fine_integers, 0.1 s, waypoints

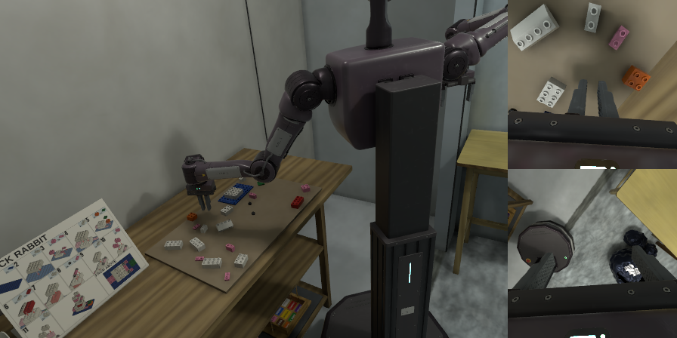R 369 -490 299, 0 0 -100, 0 -100 0, 110. L 331 620 70, 0 0 -100, 34 94 0, 15. Base. Camera -957 487 864, 89 -6 -46, -15 -98 -15
36907,-49024,29904,-31394,27,32,11000,33063,61991,7017,5422,30898,-1,1463,0,0,0

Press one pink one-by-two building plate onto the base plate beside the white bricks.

36894,-49051,29896,-31401,27,17,11000,30484,64907,6371,9282,30018,-2,1287,-13,-8,3
